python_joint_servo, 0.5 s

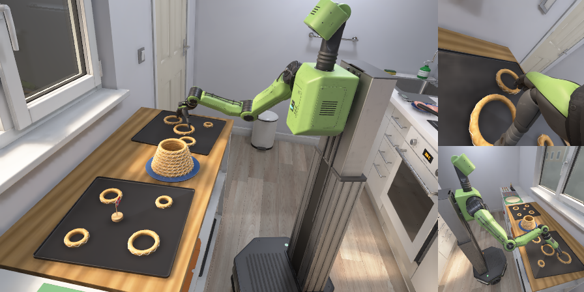R joints 23 35 81 -87 56, 538 -501 44, -1 -3 -100, 41 -91 2, 96, tips 15 -23 116, 21 117 117, 4 117 119, -12 118 115. Torso joints 721. Base. Camera 541 1006 758, -12 -86 -49, -99 10 7
arm.servo_j([0.408, 0.613, 1.422, -1.515, 0.980])
arm.gripper.move(0.096)
arm.move_thumb(0.015, -0.023, 0.116)
arm.move_index(0.021, 0.117, 0.117)
arm.move_middle(0.004, 0.117, 0.119)
arm.move_ring(-0.012, 0.118, 0.115)
torso.move(0.721)
base.move(0.000, 0.000, 0.000)

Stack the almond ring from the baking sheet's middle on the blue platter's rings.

arm.servo_j([0.378, 0.591, 1.501, -1.538, 0.952])
arm.move_thumb(0.015, -0.023, 0.117)
arm.move_middle(0.004, 0.118, 0.119)
arm.move_ring(-0.013, 0.118, 0.114)
